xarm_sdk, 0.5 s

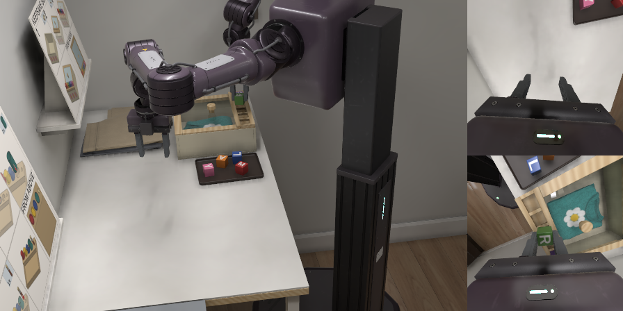R 381 -91 161, -1 0 -100, 93 38 0, 29. L 352 360 197, 0 0 -100, -88 -47 0, 58. Base. Camera -719 1446 1096, 51 -69 -52, -82 -57 -5
right.set_servo_cartesian([380.6, -90.9, 160.8, -179.8, -0.2, 112.1])
right.set_gripper_position(224)
left.set_servo_cartesian([352.0, 360.0, 196.9, 179.8, -0.2, -62.0])
left.set_gripper_position(450)
base.move(0.0, 0.0, 0.0)

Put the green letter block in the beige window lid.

right.set_servo_cartesian([386.9, -105.1, 140.1, -180.0, -0.2, 131.3])
right.set_gripper_position(0)
left.set_servo_cartesian([352.2, 359.8, 197.2, 179.8, -0.2, -62.0])
